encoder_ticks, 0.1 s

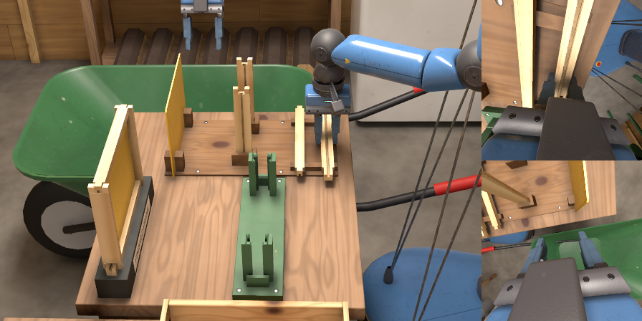R joints 23 28 75 21 -103 -90, 582 -344 162, 10 33 -94, 95 -30 0, 60. L joints -47 11 78 0 -89 -61, 368 -90 27, 0 0 -100, -95 30 0, 25. Torso joints 806. Base. Camera 868 1287 1052, -17 -78 -60, -97 24 -4
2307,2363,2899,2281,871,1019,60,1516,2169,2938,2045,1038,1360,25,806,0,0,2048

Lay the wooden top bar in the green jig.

2307,2363,2899,2281,871,1019,60,1518,2166,2961,2046,1018,1357,0,806,0,0,2048
